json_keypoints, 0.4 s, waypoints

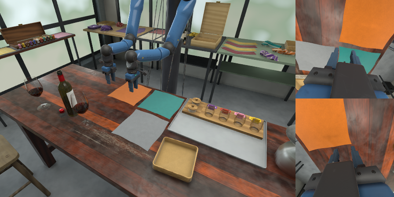R 572 -104 127, 0 0 -100, 100 8 0, 40. L 555 97 127, 0 0 -100, -100 -8 0, 39. Base. Camera 1246 740 724, -64 -49 -59, -60 80 -1
{"right": {"points": [571.4, -104.6, 246.7, 541.9, -107.0, 126.6, 601.8, -102.0, 126.8]}, "left": {"points": [555.2, 96.4, 246.9, 525.6, 94.3, 126.9, 584.6, 99.1, 126.9]}, "base": [0.0, 0.0, 0.000]}

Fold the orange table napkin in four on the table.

{"right": {"points": [571.5, -102.1, 246.9, 542.1, -104.9, 126.8, 601.9, -99.9, 127.1]}, "left": {"points": [555.3, 98.8, 246.6, 525.7, 96.3, 126.6, 584.7, 101.2, 126.6]}, "base": [-0.3, -21.2, -0.001]}
